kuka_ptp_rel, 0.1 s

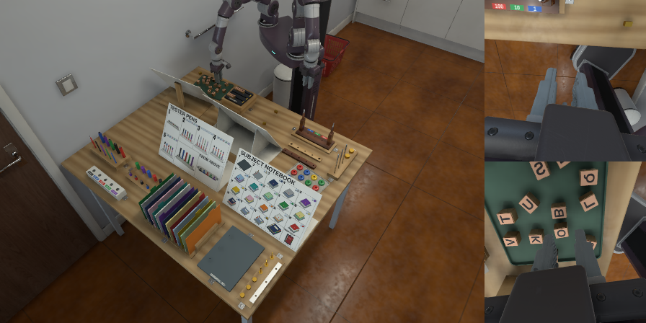R joints -16 43 32 81 0 24 66, 458 -71 66, 0 0 -100, -76 -65 0, 25. L joints 72 -1 17 130 -1 34 -50, 138 431 269, -1 0 -100, 35 -94 -1, 23. Torso joints 794. Base. Camera 1012 1646 1420, -24 -59 -77, -91 41 -3

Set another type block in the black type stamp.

R: PTP_REL {A1 -0.01, A2 0.99, A3 -0.08, A4 -0.76, A5 0.01, A6 -0.15, A7 0.00}
L: PTP_REL {A1 -0.04, A2 0.00, A3 -0.01, A4 0.00, A5 -0.01, A6 0.01, A7 0.05}
